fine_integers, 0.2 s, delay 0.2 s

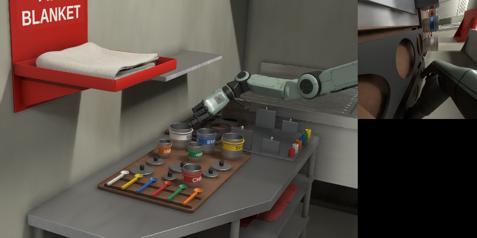R 611 628 28, 40 62 -68, -84 54 0, 77, tips 20 -9 148, 19 121 150, 8 53 90, -14 49 80. Base. Camera -1570 920 716, 95 -9 -30, -8 -100 5
61144,62776,2761,-11358,20847,4977,7684,1971,-917,14846,1917,12103,14964,832,5252,8961,-1359,4876,8002,0,0,0

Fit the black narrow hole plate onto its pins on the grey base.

61141,62779,2722,-11362,20853,4966,6838,1970,-430,14862,2014,11749,14994,834,5251,8951,-1298,4828,8059,25,0,-1
